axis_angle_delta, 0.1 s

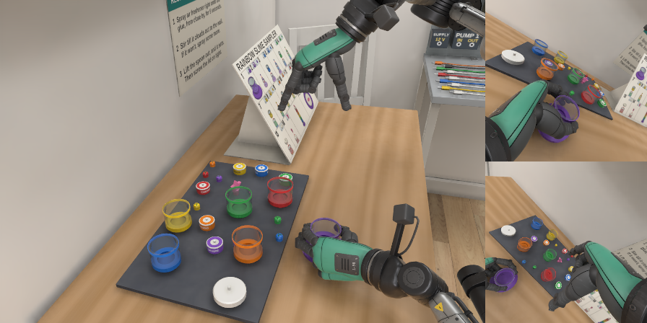R 468 -209 265, 0 0 -100, 100 0 0, 72, tips 15 -12 123, 15 105 124, 6 43 75, -10 40 66, -22 39 60. L 444 -117 41, 9 -93 -36, -99 -10 1, 41, tips 17 -17 125, 24 -71 125, 7 -75 125, -10 -43 56, -22 -41 51. Base. Camera 536 456 558, 9 -84 -53, -100 -7 -4

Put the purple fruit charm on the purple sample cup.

right position: 0.1 0.1 0.0; gripper: 7.1; thumb: 0.0 0.0 0.0; index: 0.1 0.0 0.0; middle: 0.0 0.0 0.0; ring: 0.0 0.0 0.0; little: 0.0 0.0 0.1
left position: 0.1 0.3 -0.2; rotation: -0.04 0.94 0.34 0.4; gripper: 2.8; thumb: -0.1 -0.1 0.0; index: 0.0 0.0 0.0; middle: 0.0 0.0 0.0; ring: 0.0 0.0 0.0; little: 0.0 0.0 0.0
base: 0.0 0.0 0.0
